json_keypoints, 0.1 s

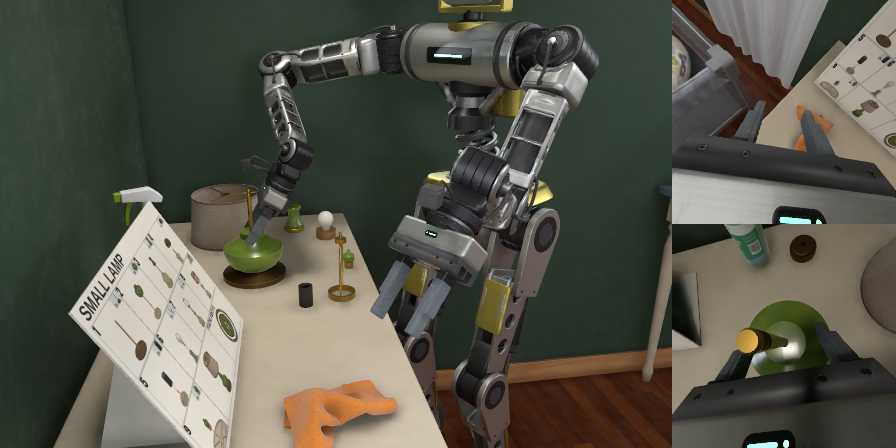R 441 -281 112, 48 -26 -84, -47 -88 0, 85. L 593 365 225, 68 1 -73, 2 -100 0, 50. Base. Camera 1020 807 570, -57 -75 -34, -79 61 -2
{"right": {"points": [383.0, -250.7, 212.3, 465.3, -235.1, 111.6, 416.4, -327.6, 111.8]}, "left": {"points": [511.9, 364.1, 312.9, 594.1, 330.3, 224.9, 592.9, 400.6, 224.8]}, "base": [0.0, 0.0, 0.000]}

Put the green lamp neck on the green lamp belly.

{"right": {"points": [373.3, -245.8, 227.2, 455.6, -230.3, 126.6, 406.7, -322.8, 126.8]}, "left": {"points": [511.7, 364.3, 312.9, 593.8, 330.4, 225.0, 592.6, 400.7, 224.9]}, "base": [-0.1, 0.0, 0.000]}
